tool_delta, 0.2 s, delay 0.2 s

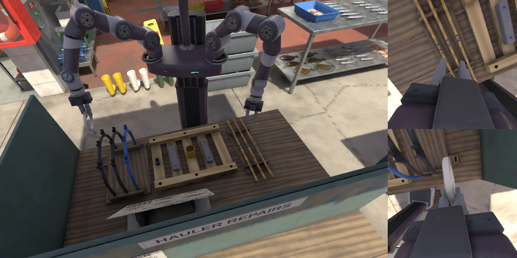R -611 734 776, 5 96 -26, -97 -1 -23, 16. L 284 851 805, -12 94 -32, -93 1 37, 32. Base. Camera 1033, -4 75 66, 100 5 0

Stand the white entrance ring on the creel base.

R487435430501499500484 L500500500 B500500500
